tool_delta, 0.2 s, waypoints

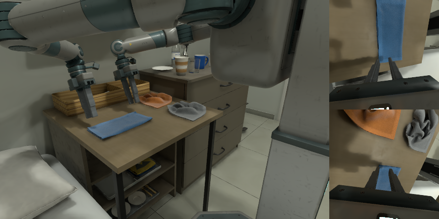R -152 330 955, 26 93 -24, 75 -36 -55, 35. L -307 334 792, 26 93 -25, 76 -35 -55, 33. Base. Camera 1160, 0 37 93, 100 1 0

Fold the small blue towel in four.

R527510487507502479503 L520510494506501479500 B500500500
